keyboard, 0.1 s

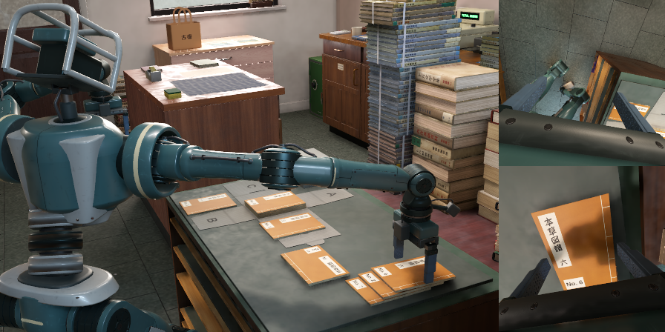R 339 680 1160, 0 100 0, 31 0 -95, 110. L -470 501 1716, 0 100 0, 94 0 35, 110. Base. Camera 726, -2 34 94, 100 5 0

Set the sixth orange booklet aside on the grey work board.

R> f3
